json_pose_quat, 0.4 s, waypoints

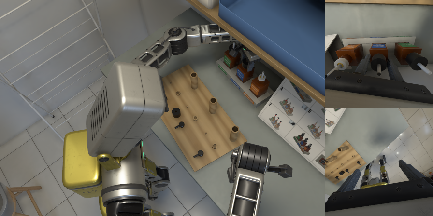R 379 -138 1209, 0 0 -100, 0 -100 0, 110. L 560 408 977, 0 0 -100, -17 99 0, 48. Base. Camera 242 -325 2049, -6 48 -88, 98 -12 -13
{"right": {"position": [0.379, -0.138, 1.209], "rotation": [0.001, -1.000, 0.000, 0.000], "gripper": 0.110}, "left": {"position": [0.560, 0.408, 0.977], "rotation": [0.001, 0.083, -0.997, 0.000], "gripper": 0.048}, "base": [0.000, 0.000, 0.000]}

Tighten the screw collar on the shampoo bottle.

{"left": {"position": [0.560, 0.408, 0.981], "rotation": [0.000, 0.489, -0.872, 0.000]}}
